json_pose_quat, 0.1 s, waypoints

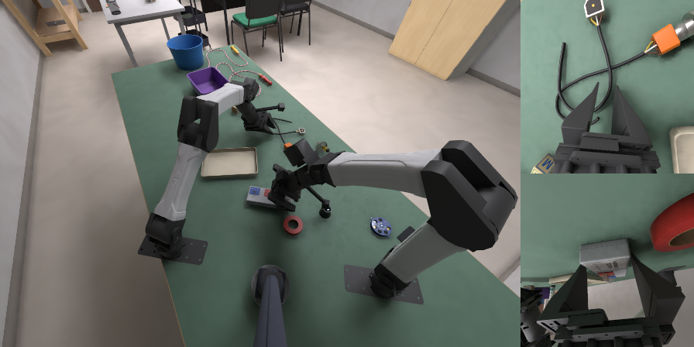R 269 -3 820, 4 60 -80, -100 2 -4, 75. L 592 68 828, 20 -44 -87, -95 13 -29, 28. Camera -87 12 1436, 59 10 -81, 16 -99 0
{"right": {"position": [0.269, -0.003, 0.820], "rotation": [0.237, -0.670, 0.673, 0.207], "gripper": 0.075}, "left": {"position": [0.592, 0.068, 0.828], "rotation": [0.063, 0.613, -0.749, 0.243], "gripper": 0.028}}

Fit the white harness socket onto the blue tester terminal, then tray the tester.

{"right": {"position": [0.268, -0.003, 0.815], "rotation": [0.237, -0.669, 0.673, 0.206], "gripper": 0.071}, "left": {"position": [0.592, 0.067, 0.823]}}
